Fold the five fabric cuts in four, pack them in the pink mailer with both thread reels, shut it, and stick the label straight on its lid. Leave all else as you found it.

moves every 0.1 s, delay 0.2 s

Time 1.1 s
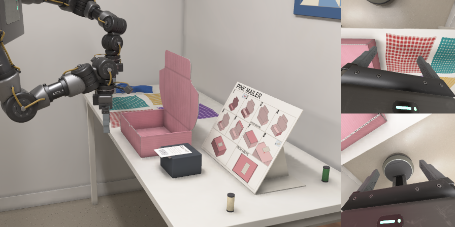C517 R445623619500600500513500401110e381591581 L437615731500600500487500599110e398521769

hold
R502499500500500499500
R509495502500498496500
R520489505499496490500
R534480509498492483500
R544471514498489476500
R552461521499485471500
R553453529500481467500e540484478
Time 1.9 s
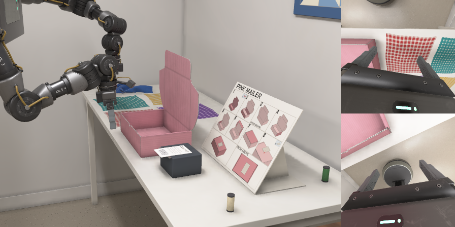C517 R457616623521598498522494403110e389589577 L437615731500600500487500599110e398521769

R548448537501476465500e544479475
R537446543501471466500
R522452545501466470500
R506464541499462475500e549460461
R490481531497460482500e548454458
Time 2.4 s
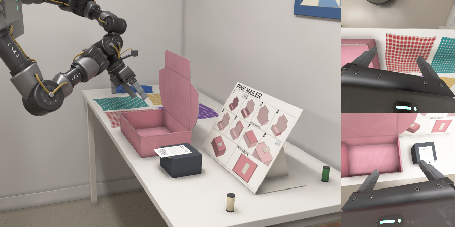C517 R478591641567572519552473419110e413577563 L437615731500600500487500599110e398521769

R477496518495461490500e545448458
R467511500492464499500e537446462
R462522479488468507500e533442463
R461531454483474514500e527440464
R464534433479481518500e520441465
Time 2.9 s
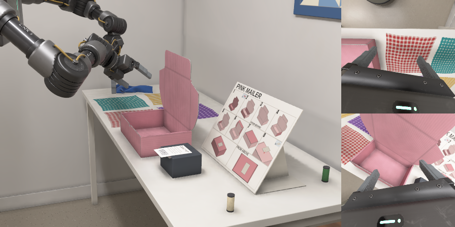C517 R467590646554566552584457467110e433551544 L437615731500600500487500599110e398521769

R468532415476488521500e514442467
R471525407475495522500e509447471
R473517404474500521500e506451474
R475508409476504519500e502458479
R478501420479506516500e499466481
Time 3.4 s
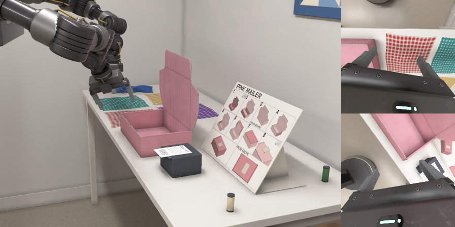C517 R452603611522592532598479495110e439525527 L437615731500600500487500599110e398521769

R481497434482506513500e498474485
R485496451487506509500e498481491
R490496469491504506500
R495498485
hold
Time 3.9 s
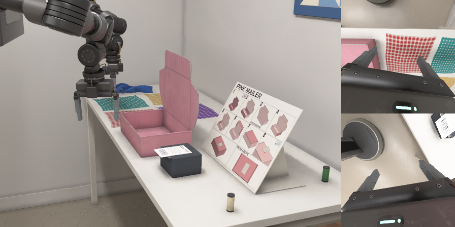C517 R443603577501600502599499488110e438513520 L437615730500600500487500599110e398521769

hold
R500500500 L500499498500501500460
L500499496500502500460
L500499492500504500460
L501499489500506500500
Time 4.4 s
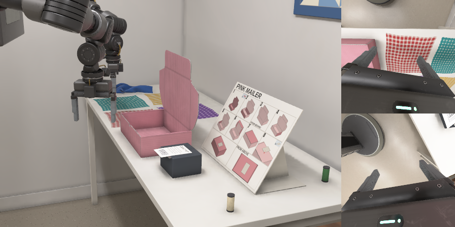C517 R442603576500600500599500488110e438513520 L437615730500600500488500599110e398521768

L501498484500508500500
L502497480500510500500
L502497475500512500460
L502496471500514500460e519494484
L502496466500516500473e524490479
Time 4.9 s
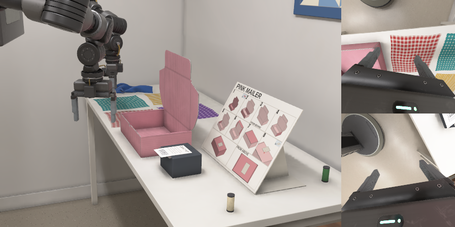C517 R442603576500600500599500488110e438513520 L438614722500600500503500600072e403521764

L504495464500518500500e524491477
L503495462500519500500
L503495461500519500500
L503496461500519500500e524492470
L503495461500519500500e525488467
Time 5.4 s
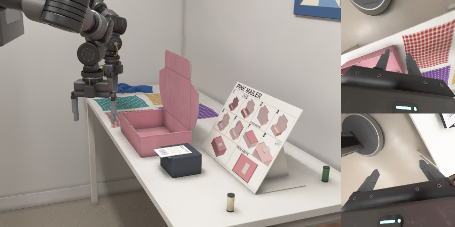C517 R442603576500600500599500488110e438513520 L439612705500600500530500595045e414518753

L504495461500519500500e523490466
L503495461500520500500
L503495461500520500500
L503495462500519500500
L504495462500519500500
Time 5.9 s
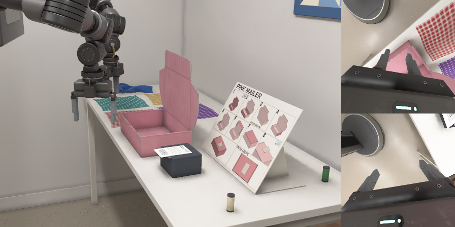C517 R442603576500600500599500488110e438513520 L441610686500600500560500580045e425515736

L503495462500519500500
L503495461500519500500
L503496461500519500500e511494463
L503496461500519500500
L503495461500519500500
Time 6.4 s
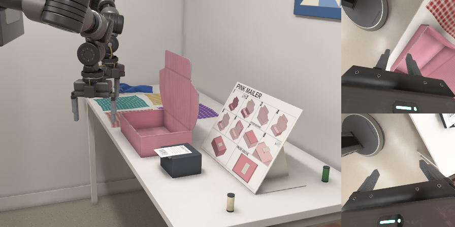C517 R442603576500600500599500488110e438513520 L443607665500600500585500553045e431513718

L503495461500519500500
L503495462499519500500
L503495462499519500500
L503495463500519500500
L503496465500518499500
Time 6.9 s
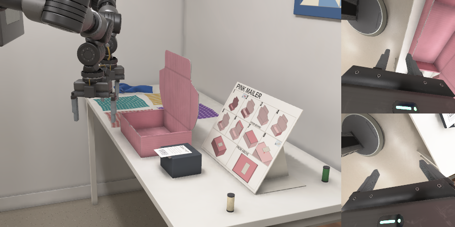C517 R442603576500600500599500488110e438513520 L444605647500600500597500525045e434511700

L503496469500516499500
L502497473500513500500e498494472
L502497477500511500500e498494474
L501497482500509500500e497495482
L501498486499507500500e498495487
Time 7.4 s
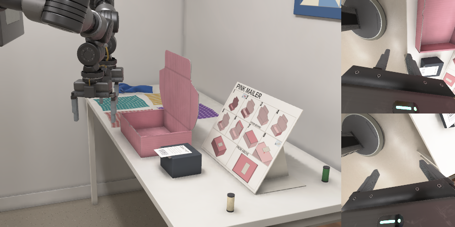C517 R442603576500600500599500488110e438513520 L446604631500600500600500498045e434509683

L500499491500505500500e498497491
L500500495500503500500
L500499497
hold
L500500500
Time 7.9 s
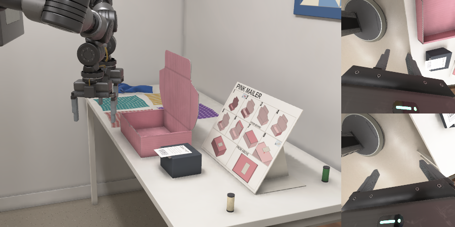C517 R442603576500600500599500488110e438513520 L446603626500600500599500488045e433507679

hold
hold
B500500502
B500500507
B500500515
B500500523
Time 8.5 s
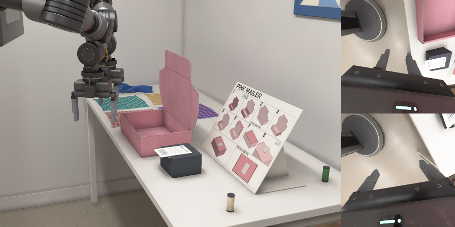C517 R443603576500600500599500489110e439513521 L446603626500600500599500489045e433508680

L500500502 B500500530
B500500538
R500500502 B500500545
B500500551
B500500556
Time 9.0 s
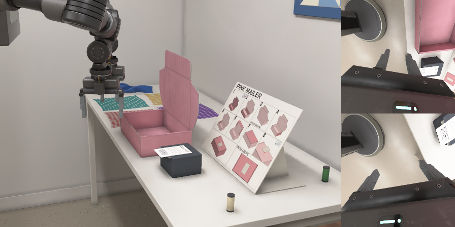C517 R449603591500600500600500501110e452513535 L446603641500600500600500501045e426508692

R500499501 B500500562
L499499501 B500500567
L499499502 B500500571
B500500576
B500500578
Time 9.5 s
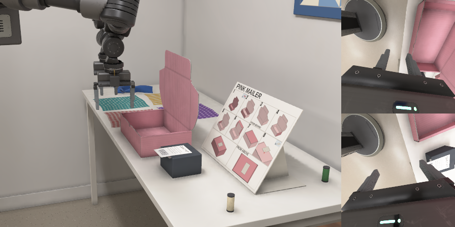C517 R455603624500600500596500528110e471513567 L439603671500600500596500528045e408507713

B500500581
B500500582
B500500584
B500500584
B500500583
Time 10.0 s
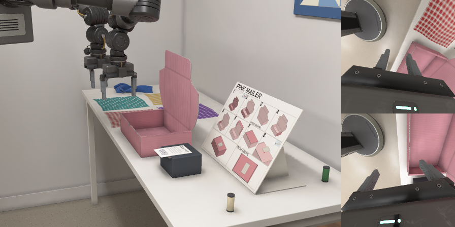C517 R451603662500600500583500556110e483513612 L421603702500600500583500556045e379507732

B500500582
B500500579
B500500576
B500500573
B500500570
